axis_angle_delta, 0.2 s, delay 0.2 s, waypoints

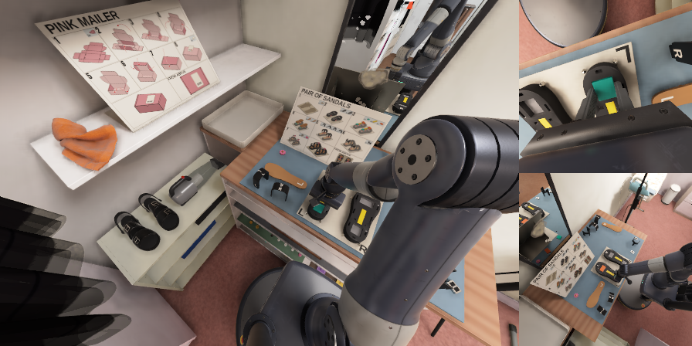R 394 174 59, 0 0 -100, 1 100 0, 35. Base. Camera 1 196 707, 48 34 -81, 58 -82 0

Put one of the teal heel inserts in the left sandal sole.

position: 0.0 0.0 0.0; rotation: 0.49 0.86 0.15 0.1; gripper: 7.2
base: 0.0 0.0 0.0
